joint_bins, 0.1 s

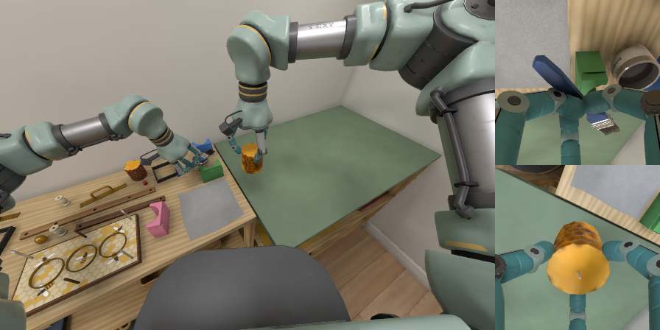R joints 120 18 -103 97 -93 101 -156, 457 -39 251, 0 0 -100, 94 33 0, 56, tips 0 -33 146, 30 18 146, -35 20 146. L joints 90 45 -87 107 -119 89 91, 534 167 127, 21 -24 -95, 59 81 -8, 2, tips 0 14 132, 4 1 128, 0 -9 133. Torso joints 332. Base. Head -4 45. Camera 108 -4 548, 70 -5 -71, -6 -100 0

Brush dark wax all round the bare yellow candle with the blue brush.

128 128 128 128 128 128 128 74 128 128 128 128 128 128 128 128 128 127 128 128 127 120 132 147 0 128 128 128 128 128 128 128 128 128 128 128 128 128 128 128
